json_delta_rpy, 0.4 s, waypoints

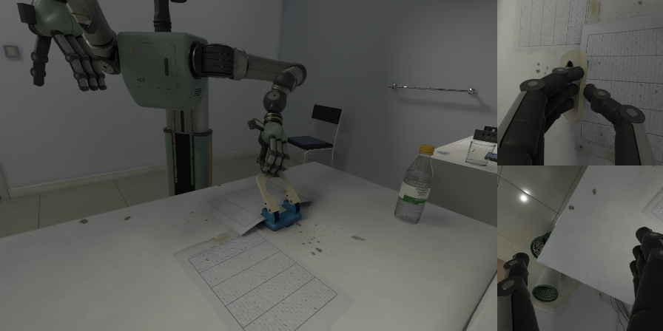R 554 80 1174, 0 0 -100, 0 100 0, 126, tips 0 -75 145, 23 74 147, 0 74 147, -23 74 147. L 309 496 943, 61 10 -79, -49 -74 -47, 4, tips 0 12 145, 23 -5 146, 0 -9 146, -23 -13 146. Camera 997 614 1206, -91 -24 -34, -27 96 5

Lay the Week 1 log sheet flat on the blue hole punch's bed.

{"right": {"position": {"x": 0.1, "y": 0.2, "z": 0.1}, "rotation": {"roll": -0.1, "pitch": 0.0, "yaw": 0.0}}, "left": {"position": {"x": -0.5, "y": 0.7, "z": -1.1}, "rotation": {"roll": 0.2, "pitch": -0.1, "yaw": 0.0}, "grip": 0.06, "thumb": {"thumb_x": 0.0, "thumb_y": 1.6, "thumb_z": 0.0}, "index": {"index_x": 0.0, "index_y": -1.5, "index_z": -0.2}, "middle": {"middle_x": 0.0, "middle_y": -2.6, "middle_z": 0.4}, "ring": {"ring_x": 0.0, "ring_y": -1.5, "ring_z": -0.3}}}
